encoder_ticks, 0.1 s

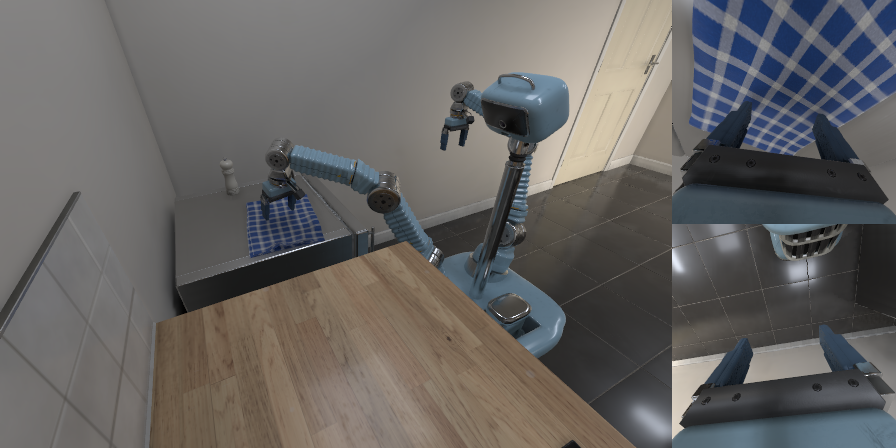R joints -12 11 16 64 -23 113 21, 425 -202 931, 0 0 -100, 0 100 0, 94. L joints 28 4 -28 54 2 93 -44, 309 636 889, 28 8 -96, -25 97 1, 86. Torso joints 239. Camera -575 806 1405, 77 -33 -55, -41 -91 -4
1915,2179,2236,2773,1789,3338,2282,94,2364,2094,1724,2660,2074,3108,1550,86,239

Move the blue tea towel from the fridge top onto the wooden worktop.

1915,2179,2236,2773,1789,3338,2282,94,2318,2067,1747,2701,2005,3048,1696,83,239
